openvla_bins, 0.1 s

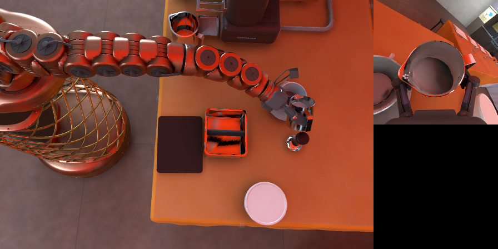R 365 -31 949, 84 50 19, -16 56 -81, 76. Camera 1024, 0 -27 -96

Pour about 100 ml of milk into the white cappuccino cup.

128 128 128 128 128 128 176
